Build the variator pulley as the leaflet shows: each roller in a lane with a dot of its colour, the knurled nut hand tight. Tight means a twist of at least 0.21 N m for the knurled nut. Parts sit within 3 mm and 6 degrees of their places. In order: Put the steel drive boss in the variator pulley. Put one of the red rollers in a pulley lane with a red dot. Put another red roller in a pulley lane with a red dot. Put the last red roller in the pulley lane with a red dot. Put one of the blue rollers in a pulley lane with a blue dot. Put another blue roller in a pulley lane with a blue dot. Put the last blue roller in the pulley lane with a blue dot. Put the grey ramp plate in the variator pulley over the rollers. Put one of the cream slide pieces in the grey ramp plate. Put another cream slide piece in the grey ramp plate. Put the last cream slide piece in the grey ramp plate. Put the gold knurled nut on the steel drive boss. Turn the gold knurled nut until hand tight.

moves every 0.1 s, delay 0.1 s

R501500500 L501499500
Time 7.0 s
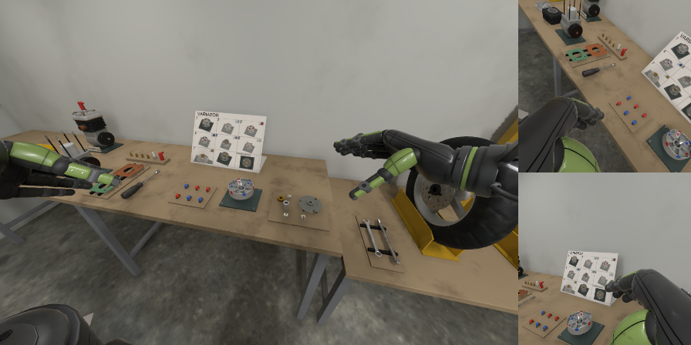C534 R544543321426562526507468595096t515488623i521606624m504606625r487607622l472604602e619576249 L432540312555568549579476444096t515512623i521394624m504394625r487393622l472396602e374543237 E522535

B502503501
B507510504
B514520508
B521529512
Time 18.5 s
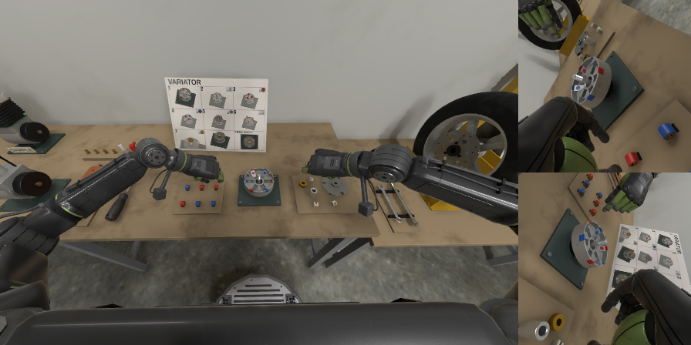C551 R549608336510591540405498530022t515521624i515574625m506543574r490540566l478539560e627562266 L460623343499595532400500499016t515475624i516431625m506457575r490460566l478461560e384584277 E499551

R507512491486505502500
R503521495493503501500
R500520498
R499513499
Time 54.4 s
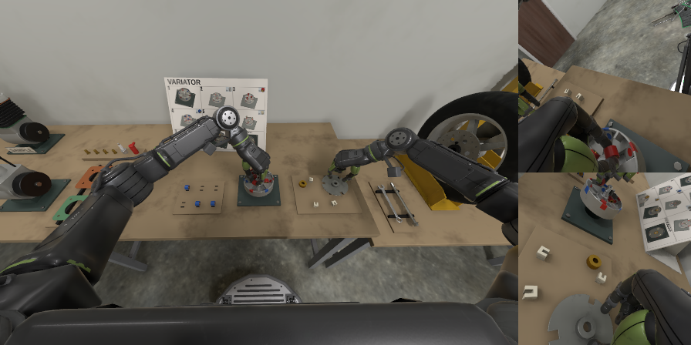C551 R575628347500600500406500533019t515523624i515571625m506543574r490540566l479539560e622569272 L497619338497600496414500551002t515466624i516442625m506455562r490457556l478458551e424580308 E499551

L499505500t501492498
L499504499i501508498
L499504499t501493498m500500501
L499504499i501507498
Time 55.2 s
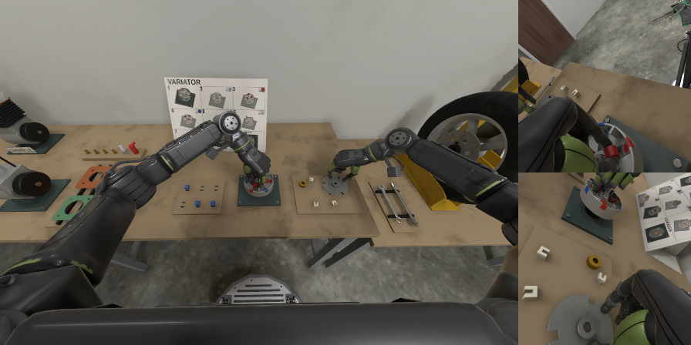C551 R575628347500600500406500533019t515523624i515571625m506543574r490540566l479539560e622569272 L497623339497600496414500551002t516466624i516441625m507456564r490457557l479459552e424582307 E499551

hold
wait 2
L498499498
hold
hold
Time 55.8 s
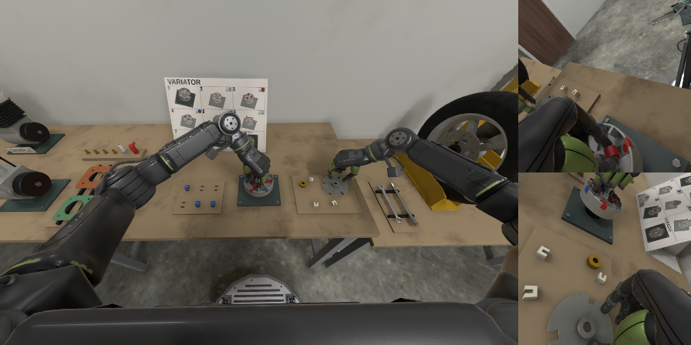C551 R575628347500600500406500533019t515523624i515571625m506543574r490540566l479539560e622569272 L497623338497600496414500551002t516466624i516441625m507456564r490457557l479459552e424582307 E499551

hold
Lt500496499i500504499
Lt500499500i500501500
Lt500502500i500498500
Lt500504500i500496500
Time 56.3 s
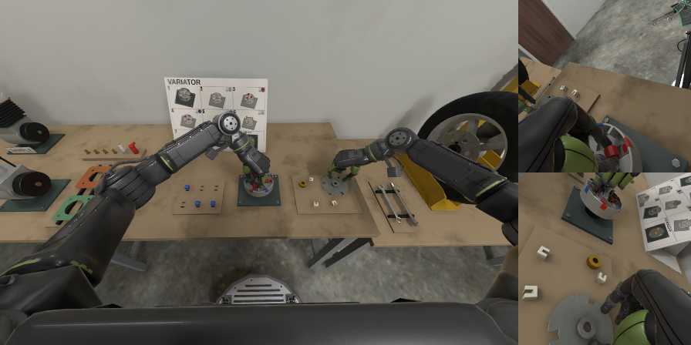C551 R575628347500600500406500533019t515523624i515571625m506543574r490540566l479539560e622569272 L497623338497600496414500551004t516467624i516440626m507456564r490457557l479459552e424582307 E499551

Lt500504500
Li499496500m500500501r500500501l500500501
Lm500499503r500500503l500502503
Lm500500505r500502505l500502505
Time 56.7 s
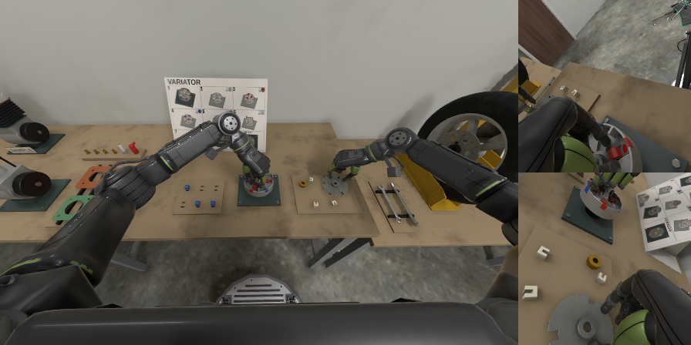C551 R575628347500600500406500533019t515523624i515571625m506543574r490540566l479539560e622569272 L497623338497600496414500551010t515471624i515436626m507455565r490457558l478459553e424582307 E499551

L499497499r500501504l500501504
L499493499r500503504l500500503
L498488499m500502504r500502503
L498481499r500501503l501500502
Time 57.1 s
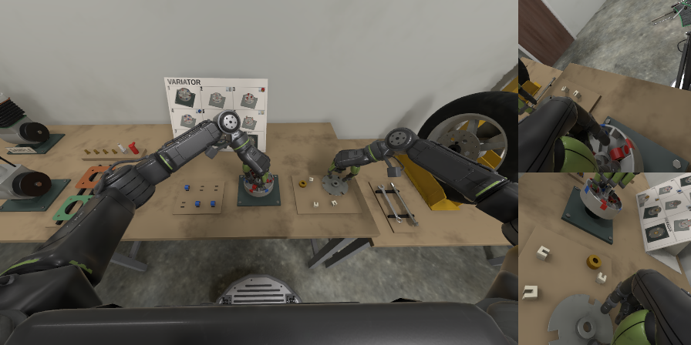C551 R575628347500600500406500533019t515523624i515571625m506543574r490540566l479539560e622569272 L497620338497600496414500551010t515471624i515435626m507456570r490460564l478461557e424581307 E499551

L492477497502497499500m500501504
L477480492506491497500r500500502
L462487486509485496500r500500501l500500501
L453493483511482496500m499499501
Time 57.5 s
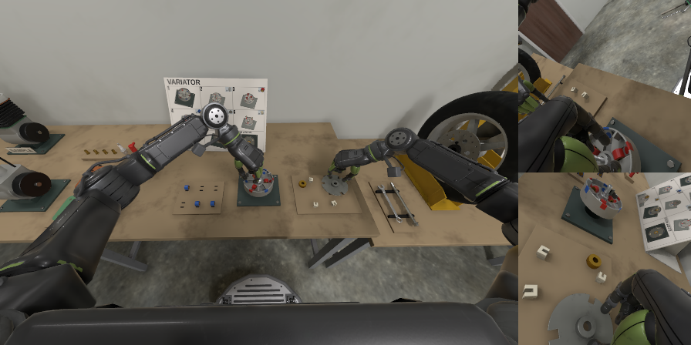C551 R575629347500600500406500533019t515523624i515571625m506543574r490540566l479539560e621569272 L488612336501600504408499539010t515471624i515435626m507457573r490460566l479461559e409580301 E499551

L451501482512481496500
L453511482511481497500m500499501e444499448
L459520484510483498500
L466526486509486499500
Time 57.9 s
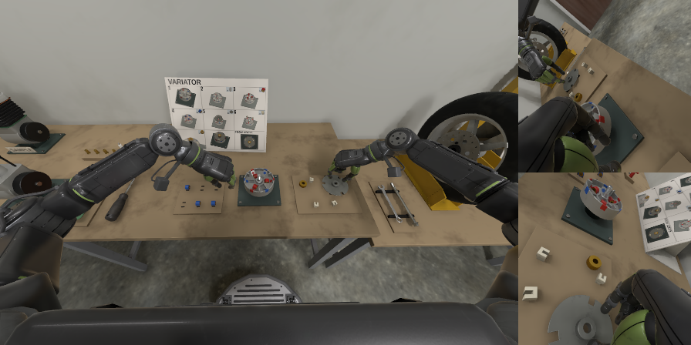C551 R576628347500600500406500533019t515523624i515571625m506543574r490540566l479539560e622569272 L468617330502598522401500512010t515471624i515435626m506457574r490460566l479461559e385581280 E499551

L473527489508489499500
L481522493506492499500
L488514495503495500500
hold
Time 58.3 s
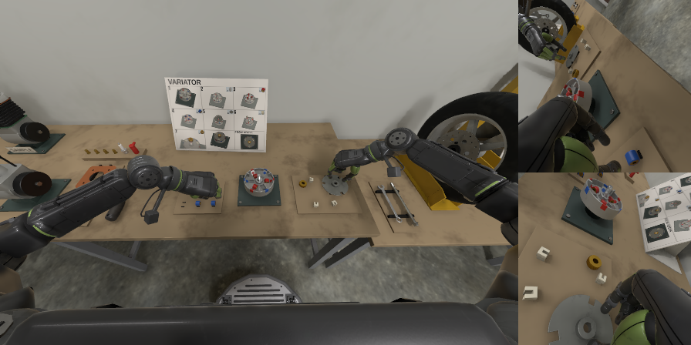C551 R576628347500600500406500533019t515523624i515571625m506543574r490540566l479539560e622569272 L459626327500595531400500499010t515471624i515435626m507456574r490460566l479461559e377580267 E499551

hold
L500499499
hold
L499503500t500504500i500496500
L500510501500501500500
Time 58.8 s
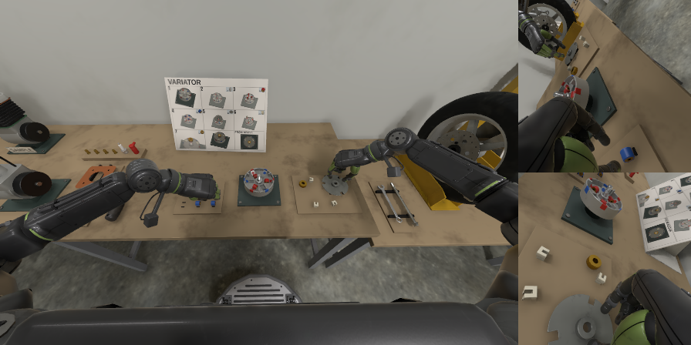C551 R576628347500600500406500533019t515523624i515571625m506543574r490540566l479539560e622569272 L458627327500595531400500498010t515471624i515435626m507456574r490460566l479461559e377580267 E499551

L501516501500502500500
L500517501
L500513500501501500500
L500506499
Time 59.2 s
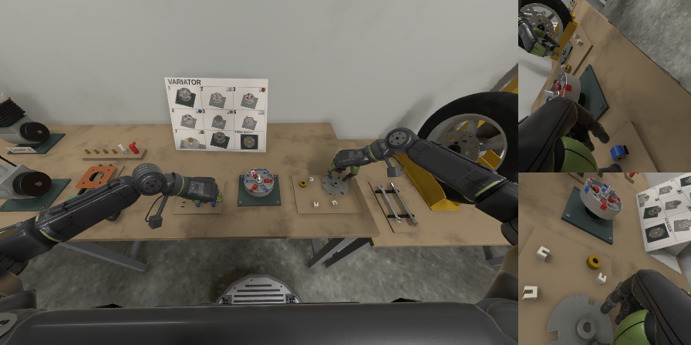C551 R576629347500600500406500533019t515523624i515571625m506543574r490540566l479539560e622569272 L459634328500595530400500500016t515475624i515431626m507456575r490460566l479461559e378583267 E499551

hold
L499499499
hold
Lt500494500i500506500
hold
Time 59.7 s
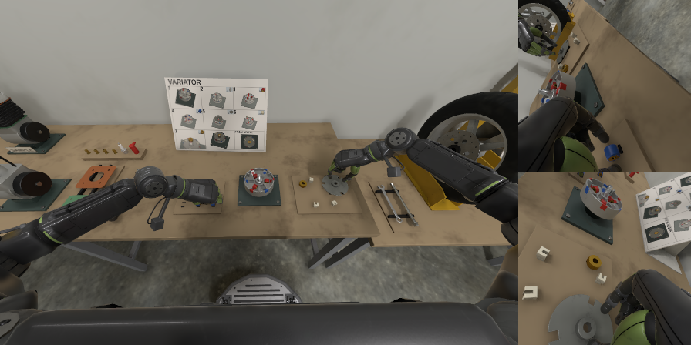C551 R576628347500600500406500533019t515523624i515571625m506543574r490540566l479539560e622569272 L459635328500595531400500501016t515475624i515431626m507456575r490460566l479461559e378583267 E499551

Li501506500
Lt500496500i501507500
Lt500496500i501506500
Lt499496500i500506500
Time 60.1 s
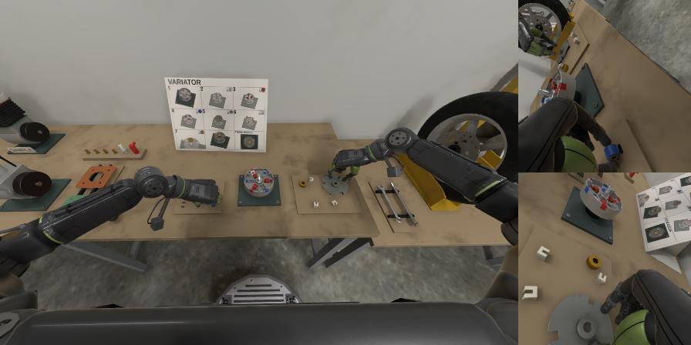C551 R576628347500600500406500533019t515523624i515571625m506543574r490540566l479539560e622569272 L459635328500595531400500501005t515468624i516439626m507456574r490460566l479461559e378583267 E499551

Lt499500500i500502500
Lt500495498i501507497m500500499r500500499
Lt501489496i502512495m500500497r500500497l500500498
Lt502485495i503515494l501500497
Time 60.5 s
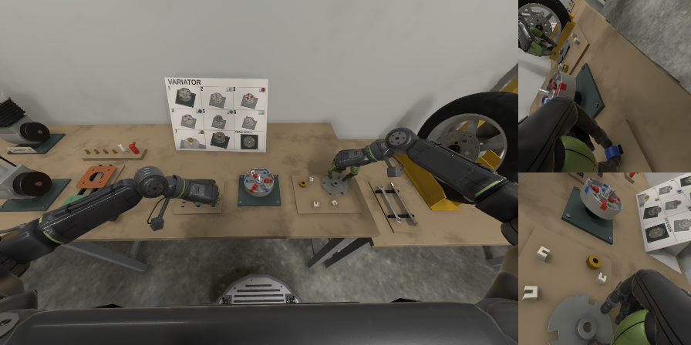C551 R576628347500600500406500533019t515523624i515571625m506543574r490540566l479539560e622569272 L459635328500595531400500501003t515468624i516443626m507456574r490460566l479461559e378583267 E499551

Li502513495m500500497r500500497
Lm500500497r500500497l501499498
L500495499m500500497r500500497l501500498
L500486499m500500497r500500497l500500498
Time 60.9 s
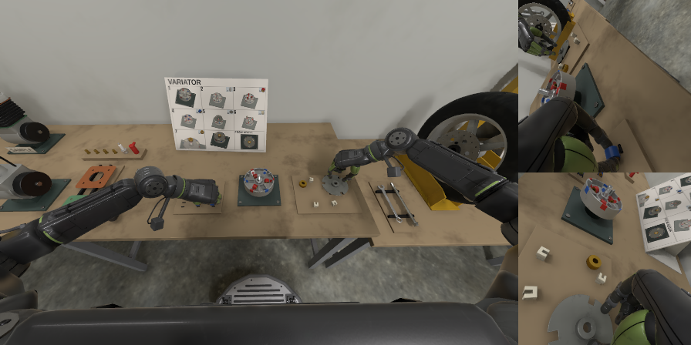C551 R576628347500600500406500533019t515523624i515571625m506543574r490540566l479539560e622569272 L459634328500595531400500501002t515467624i516443625m507456570r490460562l479460556e378583267 E499551

L503476501500501500500
L511469505500504500500m500500497r500499497l500500498
L520465510500507500500
L527465514501509500500m500500497l500499498
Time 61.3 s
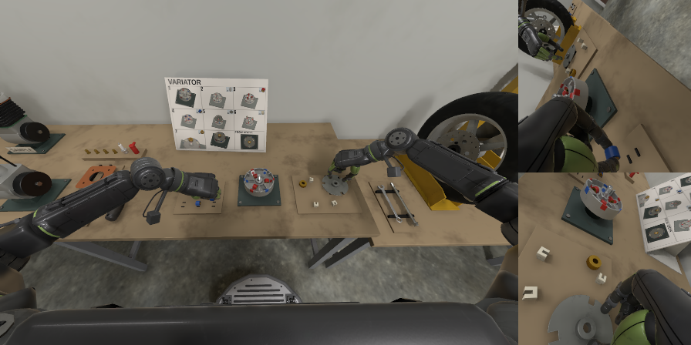C551 R576628347500600500406500533019t515523624i515571625m506543574r490540566l479539560e622569272 L462624329502595531400500505002t515467624i516443625m507456567r491460559l479460554e381581273 E499551

L532469516501511500500
L536475518501513500500m500500497r499499499l500499499
L538482519501514500500
L540490520501514499500
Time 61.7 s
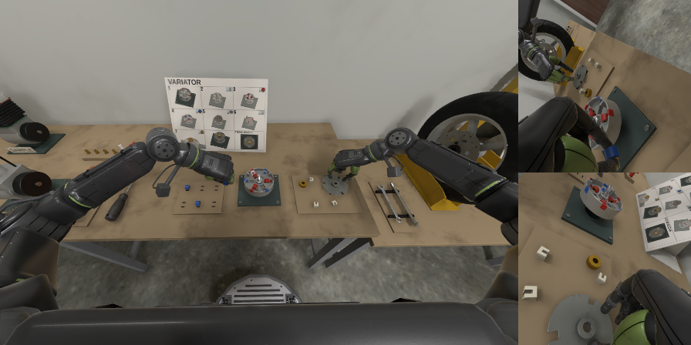C551 R576629347500600500406500533019t515523624i515571625m506543574r490540566l479539560e622569272 L477611337507595532403500523002t515467624i516443625m507456564r490459557l478459552e394582290 E499551

L542496521501514499500m500499499r500499499l500499499
L542500521502514499500
L538504519502513499500
L527509514501510499500
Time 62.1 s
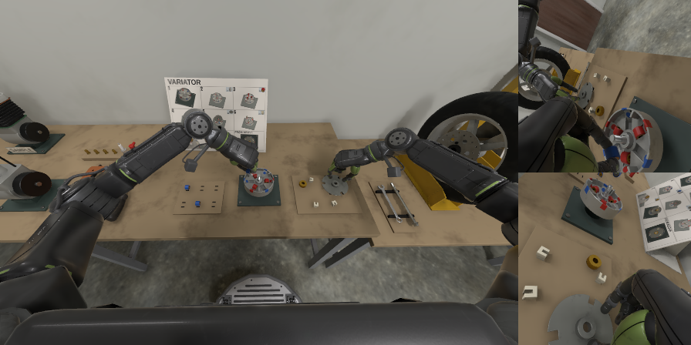C551 R576629347500600500406500533019t515523624i515571625m506543574r490540566l479539560e622569272 L496611346515594530410500543003t515467624i516443625m507455562r490458556l478458551e413582303 E499551

L516513508501506500500
L506515503e508503502
L500513500e501503499
L498506499
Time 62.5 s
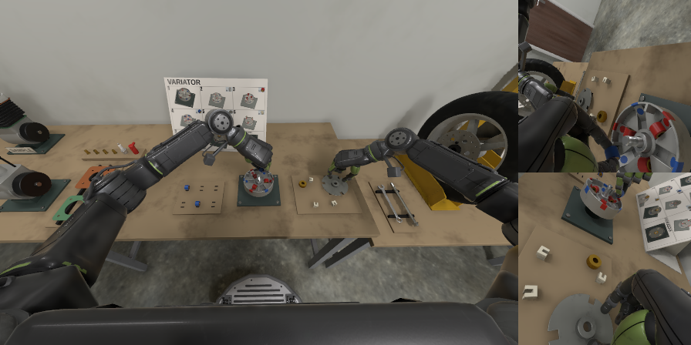C551 R575628347500600500406500533019t515523624i515571625m506543574r490540566l479539560e622569272 L503617350517594530414500550003t515467624i516443625m507455562r490458556l478458551e418583304 E499551

L499501498
hold
hold
L499499499t502488496i502511496r500499500
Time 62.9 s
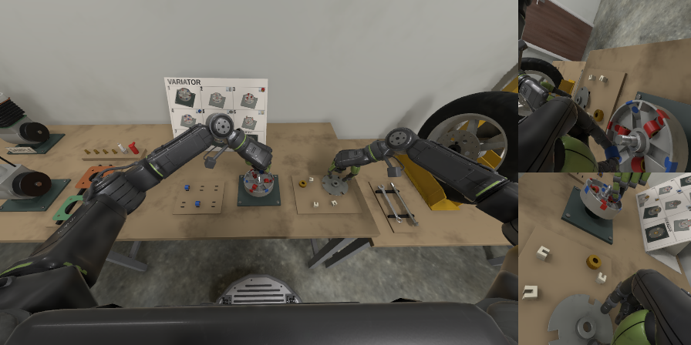C551 R575628347500600500406500533019t515523624i515571625m506543574r490540566l479539560e622569272 L503618349517594530413500550003t515467624i516443625m507455562r490458556l478458551e418584304 E499551

L500501499t502490497i502509497
L501502499500501500500t502491497i501508497
L501502498i501508498
L500501498t501492498i501508498
L500503499i501508498
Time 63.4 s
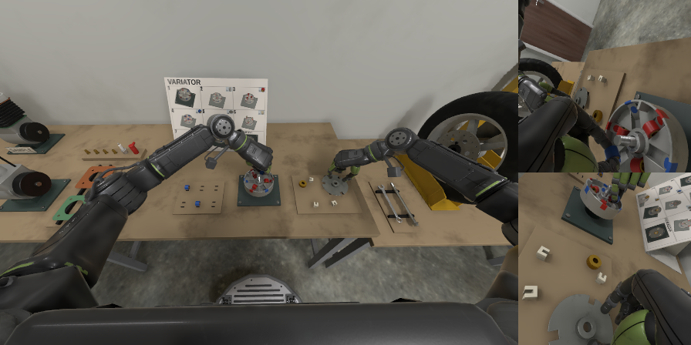C551 R575628347500600500406500533019t515523624i515571625m506543574r490540566l479539560e622569272 L503619349517594530414500551003t516467624i516442625m507455562r490457556l478458551e419584304 E499551

L499504499t500493498
L499504499i501508497m500500501
L499504499
L499505499t501493498
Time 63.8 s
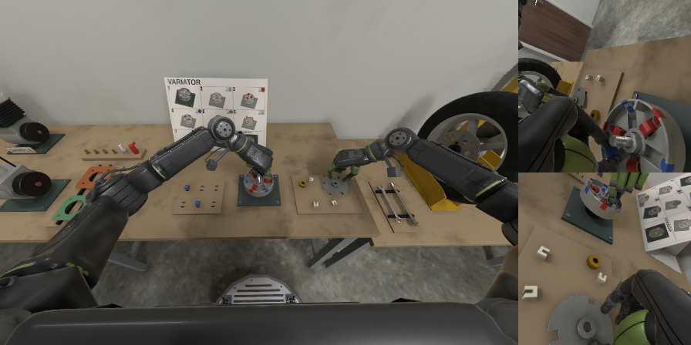C551 R575628347500600500406500533019t515523624i515571625m506543574r490540566l479539560e622569272 L503621349517594530414500551003t516467624i516442626m507455563r490457556l478458551e419585303 E499551

L499504499i501507498l501500501
Lr500500501
Lm500500501
hold
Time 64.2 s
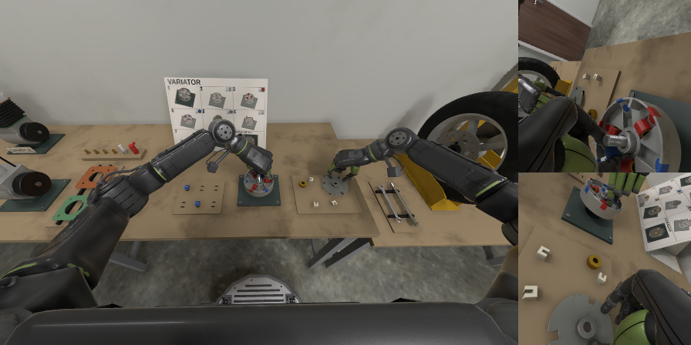C551 R575628347500600500406500533019t515523624i515571625m506543574r490540566l479539560e622569272 L503623349517594530414500551003t516467624i516442626m507455563r490457557l479458552e419586303 E499551

hold
Lt500496499i500504499
Lt500499500i500501500
Lt500502500i500498500
Lt500504500i500497500
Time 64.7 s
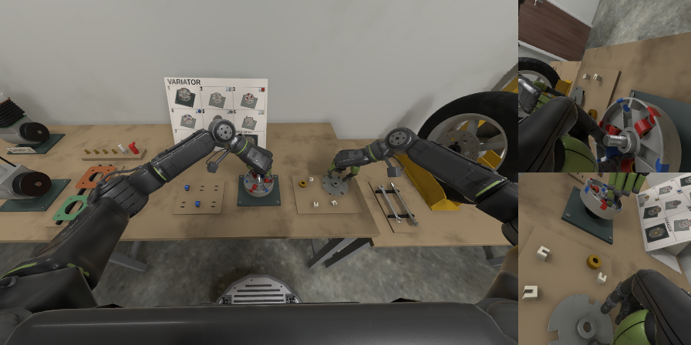C551 R575628347500600500406500533019t515523624i515571625m506543574r490540566l479539560e622569272 L503623349517594530414500551005t516468624i516441626m507455564r490457557l479458552e419586303 E499551

Lt500505500i499496500m500500499
Lt500503500i499495500m500501500
Lt500501500m500502504r500502504l500502503
Lm500501504r500501504l500501503
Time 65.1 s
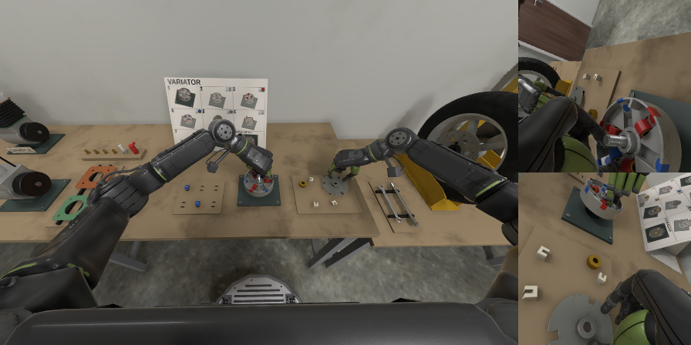C551 R575628347500600500406500533019t515523624i515571625m506543574r490540566l479539560e622569272 L503623349517594530414500551010t515472624i515436626m507456565r490458558l479459553e419586303 E499551

Lr500500504l500500503
Lm499500502r500500503l500500503
L499498499i500499499m499500502l500500502
L499494499
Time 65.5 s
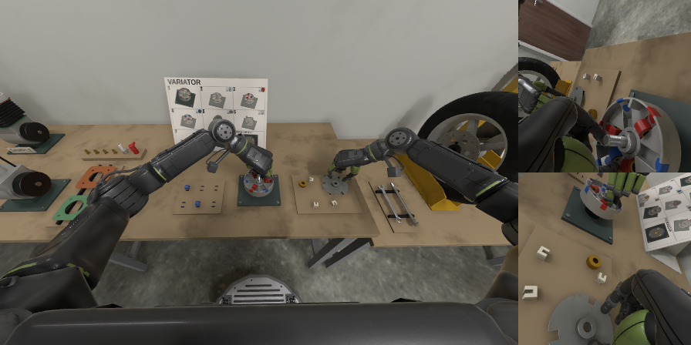C551 R575628347500600500406500533019t515523624i515571625m506543574r490540566l479539560e622569272 L503623349517594530414500551010t515471624i515435626m506457568r490459563l478459557e419586303 E499551

L499487499m500500502r500501501l500501501
L499481499m500501503r500500502
L493479496500499500500m500501503r500500502
L480482491500496500500m500500502r500500502l501500501
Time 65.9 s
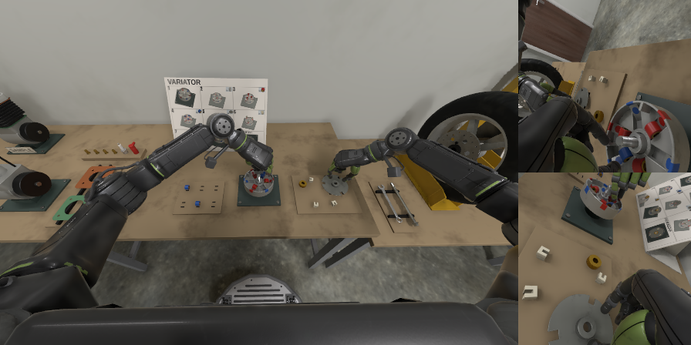C551 R575628347500600500406500533019t515523624i515571625m506543574r490540566l479539560e622569272 L502616349517594530414500550010t515471624i515434625m506457572r490459565l478460558e417583304 E499551

L466486486500492500500m500500502
L457492483499490500500m500499502r500501501l500500501
L453496482499489500500
L453498481499489500500l500501501
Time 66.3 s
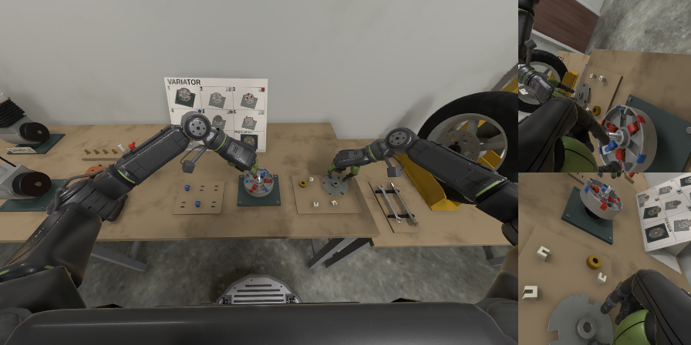C551 R575628347500600500406500533019t515523624i515571625m506543574r490540566l479539560e622569272 L485612342513594532407500537011t515471624i515434625m506457574r490460566l478460559e401583295 E499551

L454501481498489501500e460492467
L454505482498489501500
L455510482499489500500
L456516482499489500500
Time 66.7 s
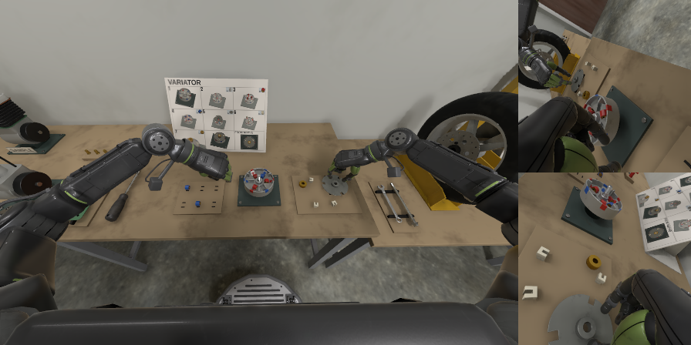C551 R576629347500600500406500533019t515523624i515571625m506543574r490540566l479539560e622569272 L464614335507595532402500521011t515471624i515434625m506457574r490460566l479461560e383580279 E499551

L460520484499490500500
L465522486499492500500
L471522488499493500500
L479516492499495500500
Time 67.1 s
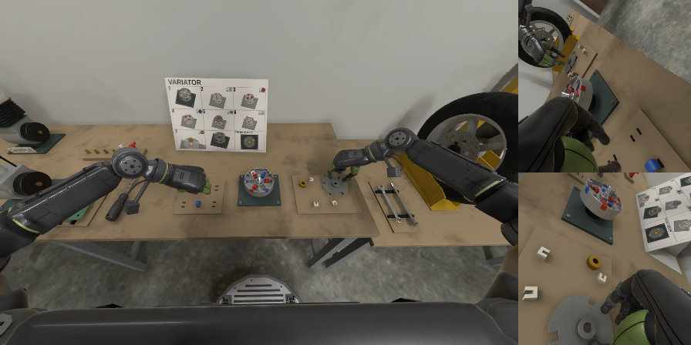C551 R576629347500600500406500533019t515523624i515571625m506543574r490540566l479539560e622569272 L449624329503595531400500507011t515471624i515434625m506457574r490460566l479461560e374576264 E499551

L486510495500497500500
hold
L499500498
hold
